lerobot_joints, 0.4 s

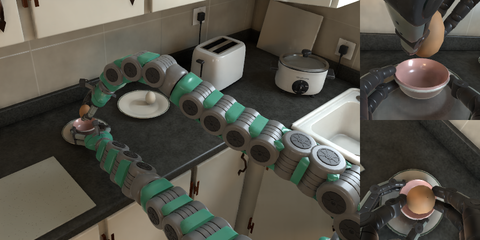R joints 23 27 -8 -3 9 25 56, 988 -342 108, 60 4 -80, 40 -88 25, 36, tips 0 -27 146, 12 26 147, -12 25 147. L joints -35 33 3 0 63 2 27, 986 -334 39, 83 -53 -17, -54 -84 0, 73, tips 0 48 145, 12 -44 146, -12 -39 146. Camera 280 512 837, 31 -76 -57, -91 -41 5
{"right_j1.pos": 23.1, "right_j2.pos": 27.2, "right_j3.pos": -8.1, "right_j4.pos": -3.5, "right_j5.pos": 8.9, "right_j6.pos": 25.2, "right_j7.pos": 55.8, "right_grip.pos": 28, "right_thumb_x.pos": 0.0, "right_thumb_y.pos": -27.4, "right_thumb_z.pos": 145.8, "right_index_x.pos": 11.5, "right_index_y.pos": 25.7, "right_index_z.pos": 146.7, "right_middle_x.pos": -11.5, "right_middle_y.pos": 24.8, "right_middle_z.pos": 146.8, "left_j1.pos": -34.5, "left_j2.pos": 32.5, "left_j3.pos": 3.5, "left_j4.pos": -0.1, "left_j5.pos": 62.7, "left_j6.pos": 1.8, "left_j7.pos": 27.3, "left_grip.pos": 58, "left_thumb_x.pos": 0.0, "left_thumb_y.pos": 48.2, "left_thumb_z.pos": 145.2, "left_index_x.pos": 11.5, "left_index_y.pos": -44.4, "left_index_z.pos": 146.4, "left_middle_x.pos": -11.5, "left_middle_y.pos": -38.6, "left_middle_z.pos": 146.2}

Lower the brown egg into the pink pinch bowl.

{"right_j1.pos": 22.3, "right_j2.pos": 27.6, "right_j3.pos": -7.8, "right_j4.pos": -3.7, "right_j5.pos": 8.6, "right_j6.pos": 25.0, "right_j7.pos": 55.7, "right_grip.pos": 17, "right_thumb_x.pos": 0.0, "right_thumb_y.pos": -19.9, "right_thumb_z.pos": 144.0, "right_index_x.pos": 11.5, "right_index_y.pos": 19.2, "right_index_z.pos": 145.0, "right_middle_x.pos": -11.5, "right_middle_y.pos": 19.3, "right_middle_z.pos": 145.7, "left_j1.pos": -34.4, "left_j2.pos": 32.5, "left_j3.pos": 3.4, "left_j4.pos": -0.1, "left_j5.pos": 62.7, "left_j6.pos": 1.8, "left_j7.pos": 27.3, "left_grip.pos": 46, "left_thumb_x.pos": 0.0, "left_thumb_y.pos": 42.1, "left_thumb_z.pos": 145.2, "left_index_x.pos": 11.5, "left_index_y.pos": -40.0, "left_index_z.pos": 146.3, "left_middle_x.pos": -11.5, "left_middle_y.pos": -33.2, "left_middle_z.pos": 145.5}
